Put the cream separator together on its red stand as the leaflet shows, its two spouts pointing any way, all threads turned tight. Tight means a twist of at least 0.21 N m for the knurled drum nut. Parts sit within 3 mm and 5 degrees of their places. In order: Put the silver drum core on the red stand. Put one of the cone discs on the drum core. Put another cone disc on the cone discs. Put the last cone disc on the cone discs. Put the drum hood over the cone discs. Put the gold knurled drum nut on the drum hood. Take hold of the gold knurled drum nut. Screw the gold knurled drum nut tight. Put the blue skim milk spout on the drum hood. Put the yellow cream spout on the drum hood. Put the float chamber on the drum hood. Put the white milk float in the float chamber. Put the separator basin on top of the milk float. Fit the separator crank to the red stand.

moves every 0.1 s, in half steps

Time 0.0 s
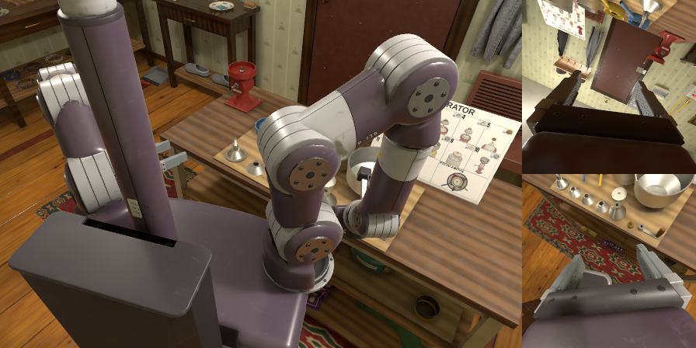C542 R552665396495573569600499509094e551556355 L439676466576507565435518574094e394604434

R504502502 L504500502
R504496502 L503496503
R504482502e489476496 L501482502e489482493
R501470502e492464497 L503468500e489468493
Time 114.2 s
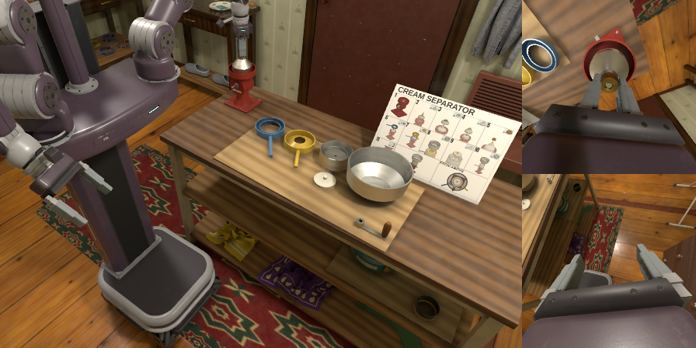C542 R410658391567572484478499402094e372547408 L478672627500600499484501599030e456578578

L504504505503614500500
L504504505504614502500
L504504505504614502500
L504504505503612500500
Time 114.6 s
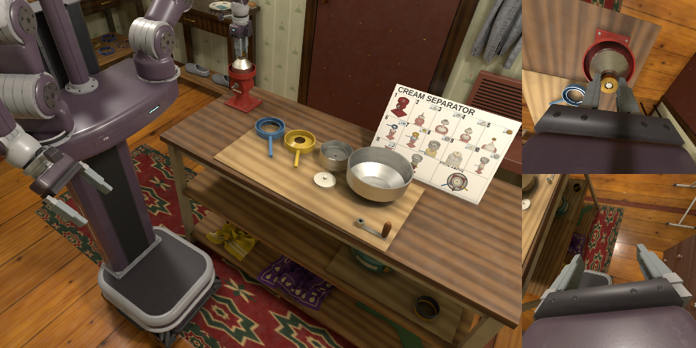C542 R410658391567572484478499402094e372547408 L478672627500600500562500579030e456578578

L504504505503612500500
L504504505503614500500
L505504503502616499500
L505504503500614500500
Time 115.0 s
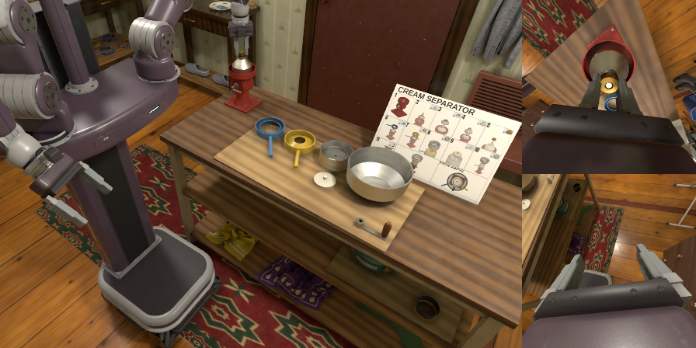C542 R410658391567572484478499402094e372547408 L478672627500600500598500517030e456578578

L504504505502590499500
L504504505502544499500
hold
L505504503500502500500
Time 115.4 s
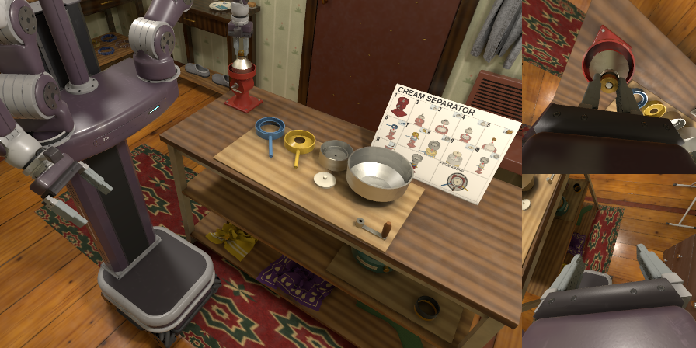C542 R410658391567572484478499402094e372547408 L478672627500600500597500477030e456578578

hold
hold
L503504503500500500510
L503504503500500500508
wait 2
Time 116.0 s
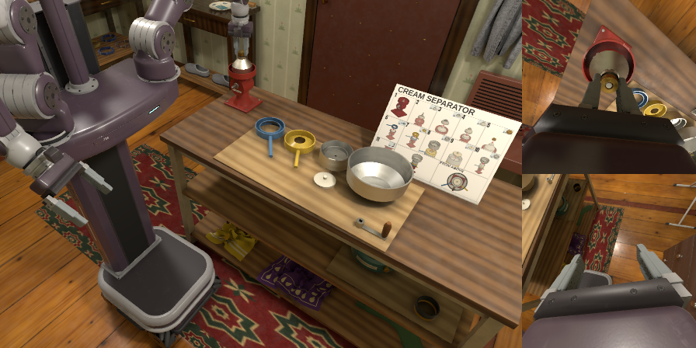C542 R410658391567572484478499402094e372547408 L478672627500600500597500476030e456578578

hold
hold
L504502505500474500500
L504502505499430498500
